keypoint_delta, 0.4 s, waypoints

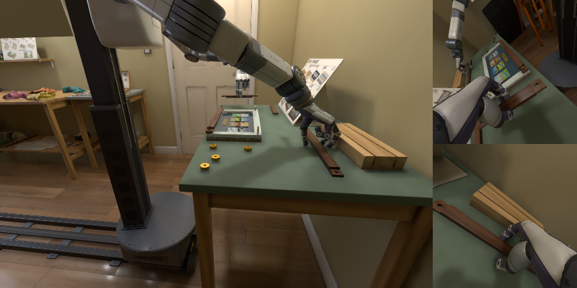R 317 261 595, 0 100 0, 99 0 -16, 47, tips 15 21 124, 24 74 126, 7 91 125, -10 41 66, -22 39 60. L 123 185 1112, 1 100 1, 16 -1 99, 21, tips 15 -28 124, 24 -64 125, 6 -65 125, -11 -43 56, -22 -42 51. Base. Camera 1078, -1 40 92, 100 3 0

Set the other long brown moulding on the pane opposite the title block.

R500500500515500498485500502t501513497i499487498m500493499r500500499l500500500 L500500500497499485502499515t503483495i499508498m500508497r500500500l500500500
